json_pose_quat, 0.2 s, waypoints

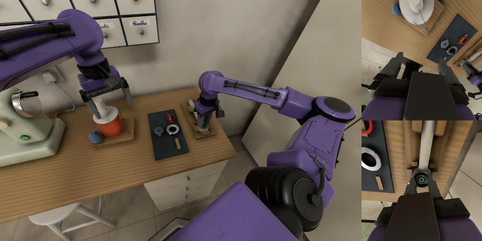R 411 -377 61, 0 0 -100, -2 -100 0, 32. L 516 -57 238, 0 0 -100, 0 -100 0, 94. Camera 115 -45 553, 55 -38 -75, -57 -82 0
{"right": {"position": [0.411, -0.377, 0.061], "rotation": [0.001, -1.000, 0.011, -0.001], "gripper": 0.032}, "left": {"position": [0.516, -0.057, 0.238], "rotation": [0.000, -1.000, 0.000, 0.000], "gripper": 0.094}}

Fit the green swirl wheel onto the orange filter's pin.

{"right": {"rotation": [-0.001, -1.000, 0.010, -0.001]}}
